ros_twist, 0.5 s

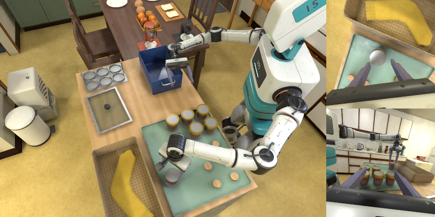R 508 -10 182, -26 96 -9, 96 27 0, 104. L 530 468 126, 0 0 -100, 84 -54 0, 76. Base. Camera 553 795 1068, 4 -57 -82, -100 -8 0

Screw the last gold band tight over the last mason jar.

right_twist: {linear: {x: 0.000, y: 0.000, z: 0.000}, angular: {x: 0.00, y: 0.00, z: 0.00}}
right_gripper: {position: 0.104}
left_twist: {linear: {x: -0.012, y: -0.230, z: -0.071}, angular: {x: -0.01, y: 0.00, z: 0.31}}
left_gripper: {position: 0.089}
cmd_vel: {linear: {x: 0.000, y: 0.000}, angular: {z: 0.000}}
